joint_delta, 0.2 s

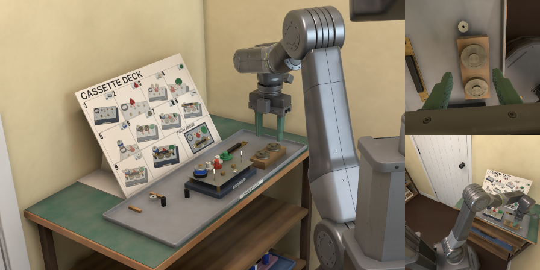R joints -15 32 73 1 75 -124, 579 70 879, -1 1 -100, -66 -75 0, 56. Torso joints 277. Base. Camera -882 353 1531, 91 -6 -40, -8 -100 -4

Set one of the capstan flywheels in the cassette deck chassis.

R514510491494498488500 B500500500
